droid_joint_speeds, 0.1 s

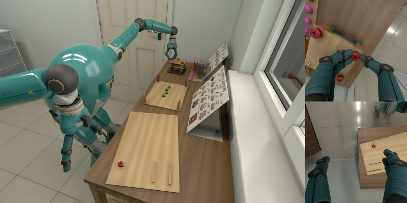R joints 116 122 -67 111 113 -104 -70, 365 -471 251, 0 0 -100, 0 100 0, 126, tips 0 -75 146, 12 74 147, -12 74 147. L joints 20 122 -30 60 -41 74 166, 382 710 138, 1 0 -100, -93 -38 -1, 15, tips 0 16 145, 12 -16 146, -12 -15 146. Torso joints 344. Base. Camera 667 -733 666, -24 78 -57, 95 31 3

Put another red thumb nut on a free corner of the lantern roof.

[0.00, 0.00, 0.00, 0.00, 0.00, 0.00, 0.00, 0.00, 0.000, 0.000, 0.000, 0.000, 0.000, 0.000, 0.000, 0.000, 0.000, -0.03, -0.04, 0.01, 0.03, -0.02, -0.06, 0.02, 1.00, 0.000, 0.000, 0.000, 0.000, 0.000, 0.000, 0.000, 0.000, 0.000, 0.000, 0.000, 0.000, 0.00]
